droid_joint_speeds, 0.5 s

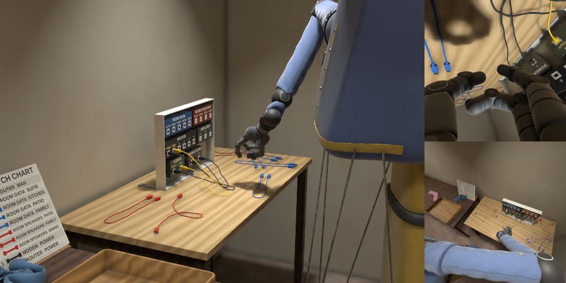R joints -4 100 -57 125 2 -57 83, 439 -728 962, 47 -49 -73, 88 18 45, 0, tips 0 -29 170, 15 12 178, -15 -25 119. Torso joints 916. Base. Camera 290 1586 1573, 12 -96 -23, -99 -13 0

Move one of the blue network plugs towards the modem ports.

[0.06, -0.07, -0.10, -0.24, -0.71, 0.06, 1.23, 1.00, 0.000, 0.000, 0.000, 0.000, 0.000, 0.000, 0.000, 0.000, 0.000, 0.000, 0.000, 0.000, 0.000]
